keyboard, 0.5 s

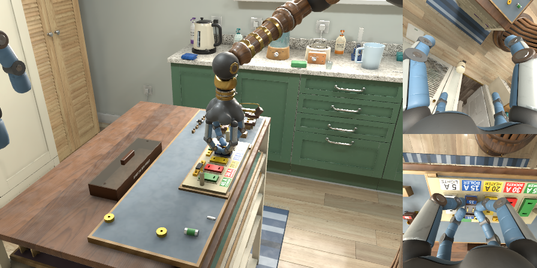R 67 600 1050, 0 100 0, -88 0 -47, 28, tips 0 -26 177, 22 11 175, 7 22 175, -18 -9 173. L -296 153 354, 0 100 0, 48 0 87, 195, tips 0 110 179, 110 0 179, 0 -110 179, -110 0 179. Base. Camera 664, -1 46 89, 100 2 0

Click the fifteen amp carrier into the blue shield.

R> z21 thumb 0 -10 2 index 15 -9 5 middle -5 11 4 ring -14 8 6
